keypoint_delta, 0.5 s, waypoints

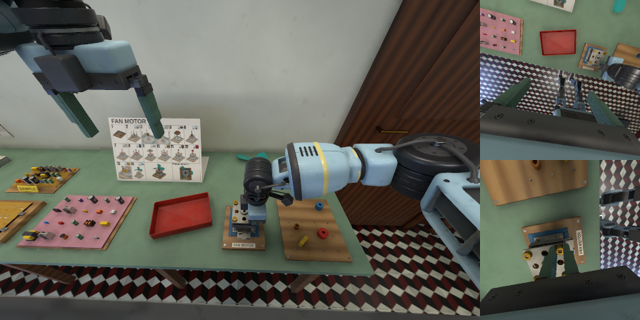R 47 499 265, 1 100 0, 1 0 -100, 14. L -201 145 240, 0 100 0, 100 0 -3, 110. Base. Head 2 42. Camera 609, 0 67 74, 100 0 0

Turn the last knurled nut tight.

R500500501526500479474500521 L500500500
